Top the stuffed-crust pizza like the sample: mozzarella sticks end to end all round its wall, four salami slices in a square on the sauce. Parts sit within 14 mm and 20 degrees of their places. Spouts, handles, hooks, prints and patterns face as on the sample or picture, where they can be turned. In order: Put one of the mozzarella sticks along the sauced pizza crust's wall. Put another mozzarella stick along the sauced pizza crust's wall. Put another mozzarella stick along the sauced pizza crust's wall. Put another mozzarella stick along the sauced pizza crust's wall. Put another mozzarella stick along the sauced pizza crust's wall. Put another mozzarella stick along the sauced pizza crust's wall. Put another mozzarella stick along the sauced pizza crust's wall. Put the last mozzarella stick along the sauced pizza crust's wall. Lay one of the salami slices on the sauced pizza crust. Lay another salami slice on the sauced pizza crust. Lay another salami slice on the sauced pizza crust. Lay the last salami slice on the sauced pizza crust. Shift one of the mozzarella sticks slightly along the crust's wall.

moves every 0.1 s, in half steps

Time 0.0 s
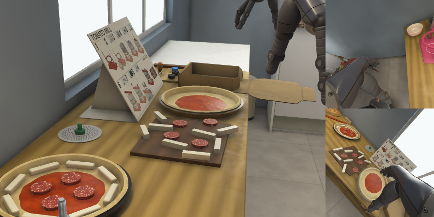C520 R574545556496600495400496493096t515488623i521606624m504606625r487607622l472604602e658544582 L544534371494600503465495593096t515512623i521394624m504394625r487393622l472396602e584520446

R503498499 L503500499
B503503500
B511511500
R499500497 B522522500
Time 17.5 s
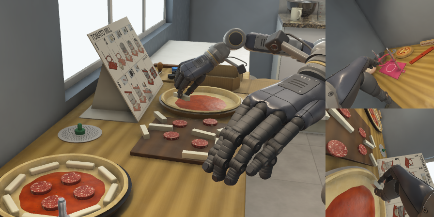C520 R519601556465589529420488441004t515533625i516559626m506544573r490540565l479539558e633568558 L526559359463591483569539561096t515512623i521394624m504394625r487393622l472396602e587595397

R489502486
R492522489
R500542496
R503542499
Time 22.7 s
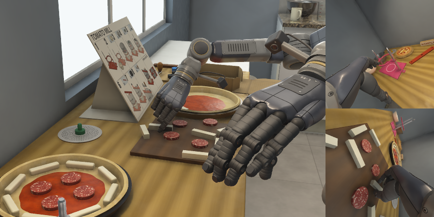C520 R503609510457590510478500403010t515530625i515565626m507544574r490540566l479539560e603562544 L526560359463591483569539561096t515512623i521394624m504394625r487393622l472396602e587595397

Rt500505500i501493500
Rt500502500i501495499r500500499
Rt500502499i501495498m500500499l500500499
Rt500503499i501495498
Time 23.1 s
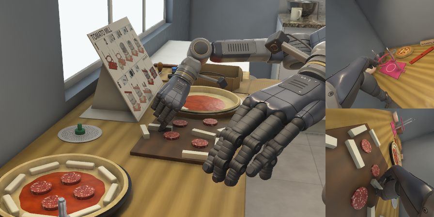C520 R502609510457590510478500403005t515533625i515561626m507544574r490540566l479539560e603562544 L526560358463591483569539561096t515512623i521394624m504394625r487393622l472396602e587595397

Ri501495499m500500498r500500499
R502496501
R504474502500500500500l501500499
R506450505
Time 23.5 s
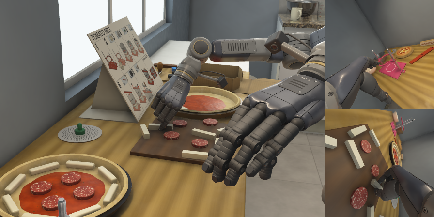C520 R503607510457590510478500403004t515533625i516560626m507544572r490540565l479539559e603561544 L526560359463591483569539561096t515512623i521394624m504394625r487393622l472396602e587595397

R523436527497498501500e516478532
R545438550495496502500
R561456572493496501500
R568480580491494500500r500501499
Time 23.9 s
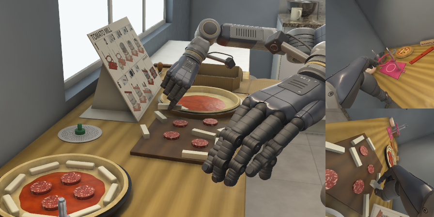C520 R511595519456589507480497402004t515533625i516560626m507544572r490540565l479539558e611559552 L526559359463591483569539561096t515512623i521394624m504394625r487393622l472396602e587595397

R571496583489494499500e559514529
R570504585492494498500e557510525
R569514582492494498500e553512519
R564520575492496498500e545512513
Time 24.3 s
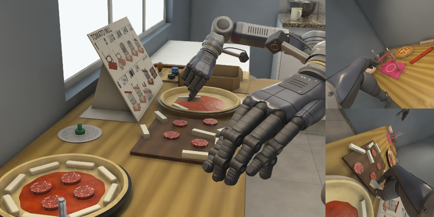C520 R526596538456590498484490402004t515533625i516560626m507544572r490541564l479539558e624563558 L526559359463591483569539561096t515512623i521394624m504394625r487393622l472396602e587595397

R551522560e534508508
R537522542498498499500
R521514521
R506504505
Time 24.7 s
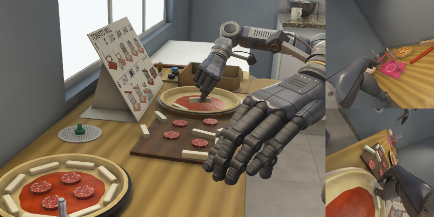C520 R534600547456590495486488402004t515533625i516559626m507544572r490541564l479539558e630564559 L526559359463591483569539561096t515512623i521394624m504394625r487393622l472396602e587595397

hold
hold
hold
hold
R502522492
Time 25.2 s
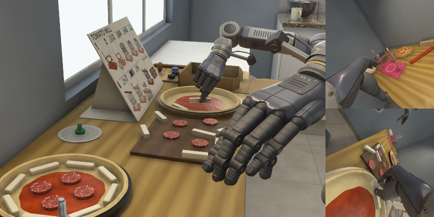C520 R534601547456590495485488402004t515533625i516559626m507544572r490541564l479539558e630564559 L526559359463591483569539561096t515512623i521394624m504394625r487393622l472396602e587595397

R500544487
R499544488
R501528494
R502514496
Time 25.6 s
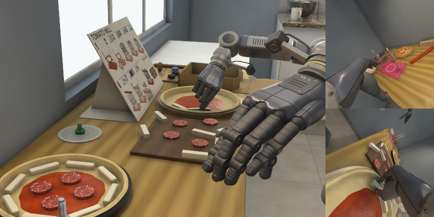C520 R533609546457590495485488402004t515533625i516559626m507544572r490541564l479539558e630568556 L526559359463591483569539561096t515512623i521394624m504394625r487393622l472396602e587595397

hold
hold
hold
hold
R502500501t501501500i500499500r500500501
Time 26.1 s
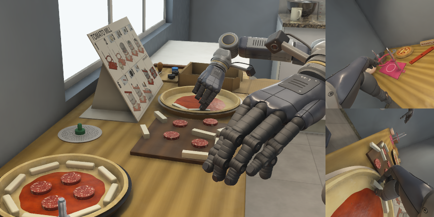C520 R533609545456590496485488402004t514533625i516559626m507544572r490541564l479539558e630568556 L526559359463591483569539561096t515512623i521394624m504394625r487393622l472396602e587595397

Rt501498500i500503500m500500501l500500501
Rt501495500i499505500m500500502r500500502
Ri499505499l500500501
Rt501494500i499506499l500500501
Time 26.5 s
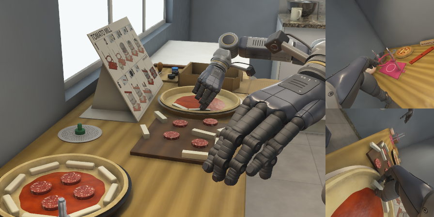C520 R533609546456590495485488402006t514532624i516561625m507544574r490541566l479539559e630568556 L526559359463591483569539561096t515512623i521394624m504394625r487393622l472396602e587595397

R501498498i499506500
Rt501495501i499507501
Rt501496501
Rt501496501i499505501
hold
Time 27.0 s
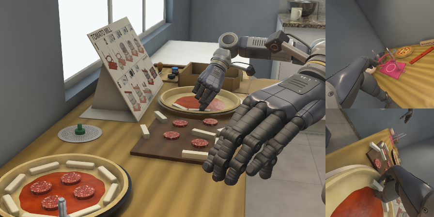C520 R533609546456590495485488402012t515528624i515566625m507544574r490541566l478539560e630568556 L526559359463591483569539561096t515512623i521394624m504394625r487393622l472396602e587595397

hold
R501476498t502495500i500505500
R501452494e498480514
R499438470t500499500i500501500
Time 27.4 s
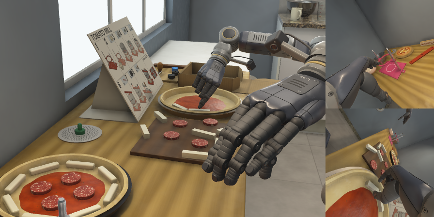C520 R533603545457590496485488402019t516523624i515570625m507544574r490541566l478539560e630566558 L526559359463591482569539561096t515512623i521394624m504394625r487393622l472396602e587595397

R497438441503502499500t499502500i500497500
R493456417t499503500
R491476403504502500500e492506494
R492492396504504500500e489508490
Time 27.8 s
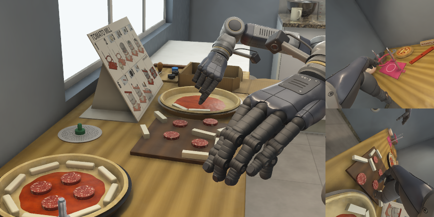C520 R531595526457590499484491402015t515526624i515568625m507544574r490541566l478539560e629566558 L526559359463591482569539561096t515512623i521394624m504394625r487393622l472396602e587595397

R492496396504504500500e482508487
R493498395504504500500e474506485
R493500395504504500500e468502484
R492500396504504500500e461498484
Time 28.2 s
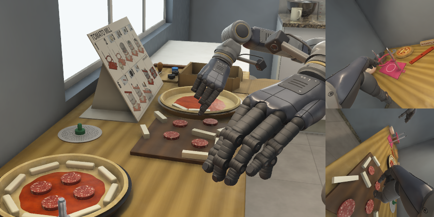C520 R529595504458591504480495402015t515526624i515567625m507544574r490541566l478539560e624567555 L526559359463591483569539561096t515512623i521394624m504394625r487393622l472396602e587595397

R492500396504504500500
R491502398504504500500
R491506398504502500500
R492512401503502499500
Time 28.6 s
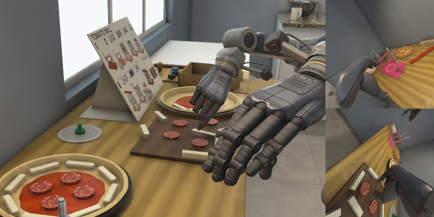C520 R527596481458591508478499402015t515526624i515567625m507544574r490541566l478539560e613566549 L526559359463591483569539561096t515512623i521394624m504394625r487393622l472396602e587595397

R493520408503502499500e452498461
R495524427502502501500e465500467
R497520450e477504473
R501512474
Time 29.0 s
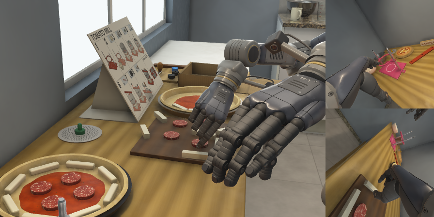C520 R526600468459591510477500403015t515526624i515567625m507544574r490541566l478539560e605566542 L526560358463591483569539561096t515512623i521394624m504394625r487393622l472396602e587595397

hold
hold
hold
hold
hold
